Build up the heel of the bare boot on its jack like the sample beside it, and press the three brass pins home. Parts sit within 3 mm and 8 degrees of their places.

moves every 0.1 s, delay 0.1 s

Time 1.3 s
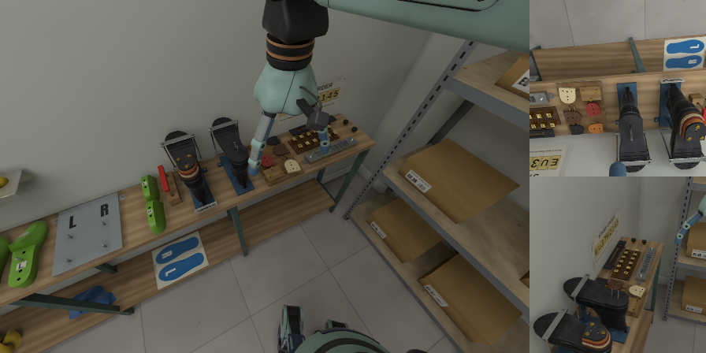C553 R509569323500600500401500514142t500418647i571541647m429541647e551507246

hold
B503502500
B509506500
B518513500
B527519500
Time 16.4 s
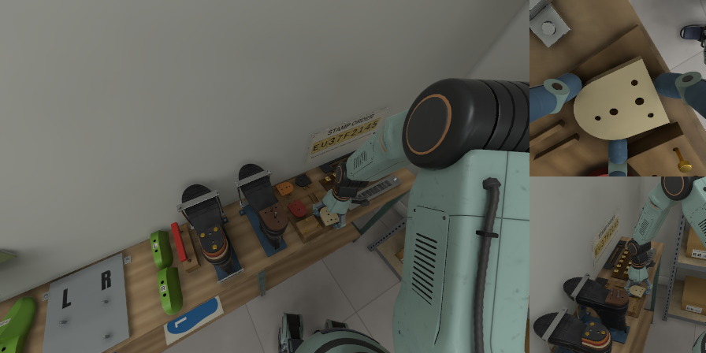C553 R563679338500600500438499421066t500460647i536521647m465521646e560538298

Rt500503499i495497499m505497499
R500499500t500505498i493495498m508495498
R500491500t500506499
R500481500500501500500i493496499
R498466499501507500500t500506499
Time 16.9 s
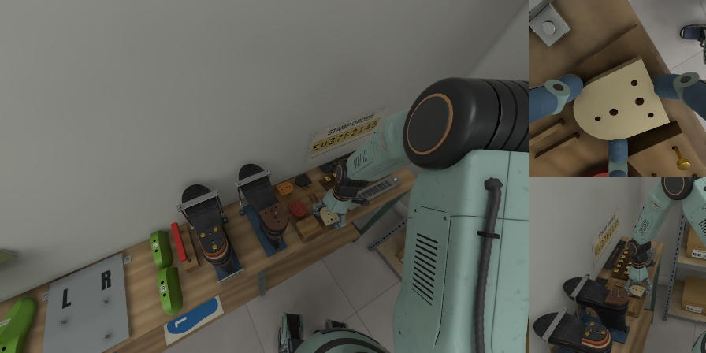C553 R563677337500600500438499421064t500460646i535520646m466520646e560537297

R496456498500515500500
R494456497500525500500m507495499
R492463496499533500500
R492466497499537500500
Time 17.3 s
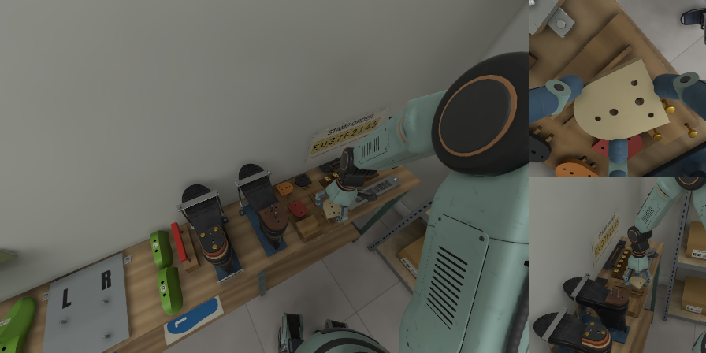C553 R561659337500600501419500442064t500460646i535520646m465520646e558525284

R492467497500538500500
R492467497500538500500
R492467497500538500500
R492468497499538500500
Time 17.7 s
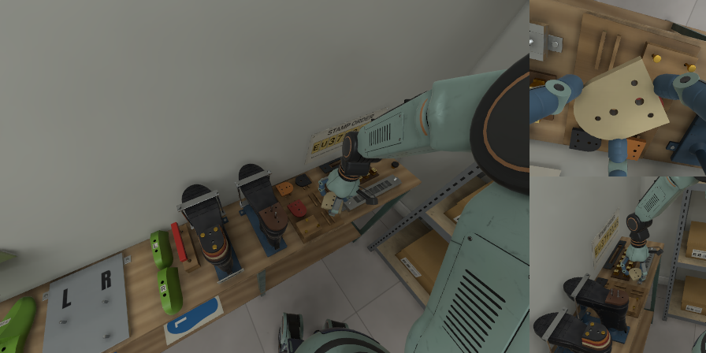C553 R557644335500600501400500495064t500460646i535520646m465520647e556518273

R491467497499538501500
R489469496500538501500
R487470494500538500500
R483473492500538500500
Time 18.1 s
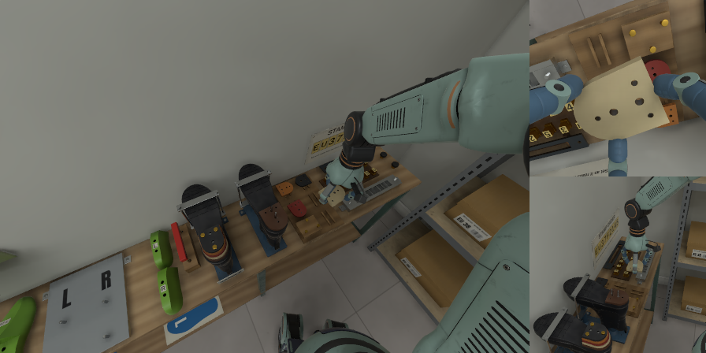C553 R554632334500600500410500543064t500460646i535520646m465520647e555514266

R479476491500537500500
R476480490499537500500
R473484489499538501500
R471489488500539501500
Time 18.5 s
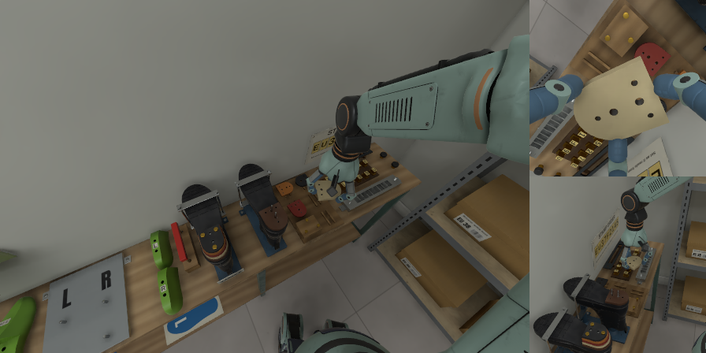C553 R545621330501600500447500585064t500460646i535520646m465520647e553510258

R470493487500538500500
R469496487500538500500
R468499487500538501500
R467501487500537501500
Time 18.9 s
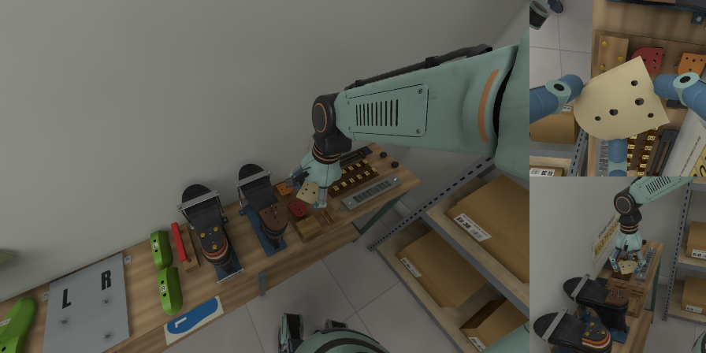C553 R532618325501600500501500600064t500460646i535520646m465520647e551509253

R467501486500534501500
R471501487500523501500
R479501491499511501500
R489500495499504500500
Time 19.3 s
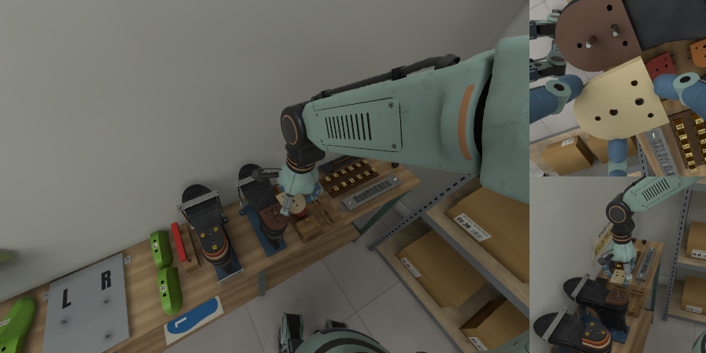C553 R517618318500600500547499588064t500460646i535520646m465520647e549509252

R496500499
R499500500500500501500
hold
hold
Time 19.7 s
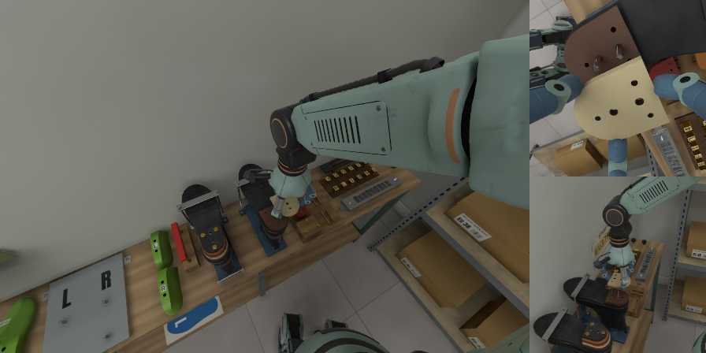C553 R515618318500600500549500587064t500460646i535520646m465520647e549509252

R494500497
R488500494
R486500492501500500500
R487501493
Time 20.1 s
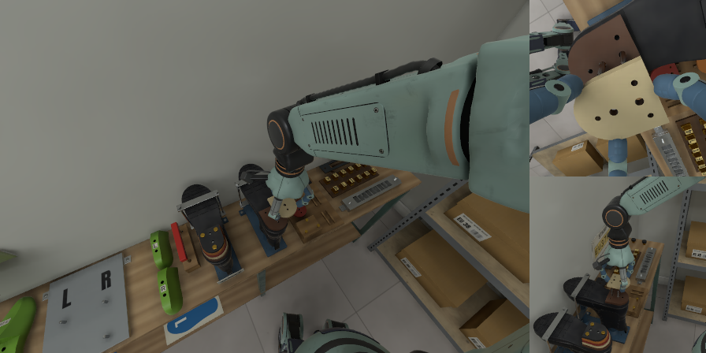C553 R513618316500600500549500587064t500460646i535520646m465520647e548509252

R490503495
R493505496
R497505498m507494498
R499505499
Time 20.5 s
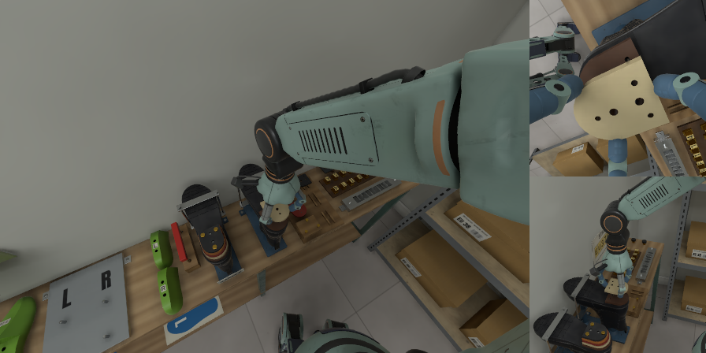C553 R508620314500600501549499587064t500460646i535520646m465520647e547509252

R500505500
R500505500
R500503500
hold
